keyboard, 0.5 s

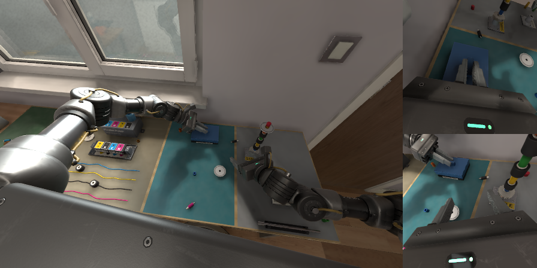R 170 561 300, -28 57 77, 94 0 34, 78. L 20 621 494, 81 57 -8, -10 0 -99, 13. Base. Head 12 53. Camera 676, 0 80 60, 100 0 0

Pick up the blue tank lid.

L> a1 f4 l2 x13
